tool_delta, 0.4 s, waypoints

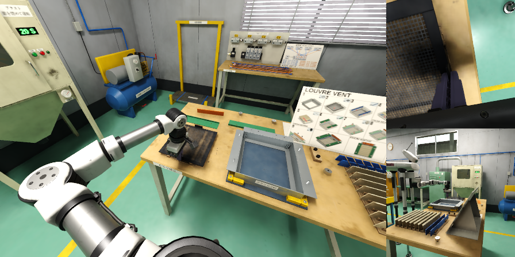R -64 519 426, 0 100 1, -38 1 -92, 3. Base. Head 0 39. Camera 551, 0 63 78, 100 0 0

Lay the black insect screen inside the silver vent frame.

R505500435500500500497
